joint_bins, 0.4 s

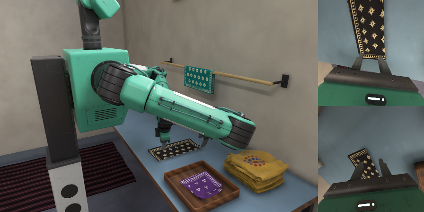R joints 64 36 -88 98 74 -56 -101, 574 -72 86, 9 40 -91, -30 -86 -41, 48. L joints 79 2 -116 110 72 -94 95, 366 4 88, 11 39 -91, -30 -87 -40, 46. Torso joints 737. Base. Camera -109 -902 637, 43 85 -31, 89 -46 -3

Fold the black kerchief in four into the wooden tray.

136 124 125 143 108 96 199 118 141 159 125 160 104 154 85 116 128 128 128 128
